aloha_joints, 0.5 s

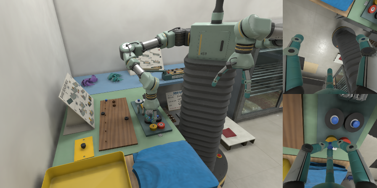R joints 80 49 -111 107 -127 77 112, 440 -267 84, 0 0 -100, -33 95 0, 12, tips 0 -13 146, 13 7 146, -13 8 146. L joints 100 33 -84 113 -119 120 -50, 436 123 360, 0 0 -100, 0 -100 0, 142, tips 0 82 147, 71 -41 147, -71 -41 147. Torso joints 497. Base. Camera 1192 29 674, -80 -38 -46, -41 91 -4
[1.738, 0.574, -1.467, 1.969, -2.080, 2.092, -0.868, 1.00, 0.000, 0.082, 0.147, 0.071, -0.041, 0.147, -0.071, -0.041, 0.147, 1.404, 0.854, -1.942, 1.865, -2.218, 1.339, 1.953, 0.09, 0.000, -0.013, 0.146, 0.013, 0.007, 0.146, -0.013, 0.008, 0.146, 0.497, 0.000, 0.000, 0.000]

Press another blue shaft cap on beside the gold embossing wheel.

[1.738, 0.575, -1.467, 1.970, -2.080, 2.092, -0.868, 1.00, 0.000, 0.082, 0.147, 0.071, -0.041, 0.147, -0.071, -0.041, 0.147, 1.370, 0.808, -1.936, 1.828, -2.231, 1.323, 1.964, 0.00, 0.000, -0.004, 0.142, 0.000, 0.002, 0.139, 0.001, -0.001, 0.138, 0.497, 0.000, 0.000, 0.000]
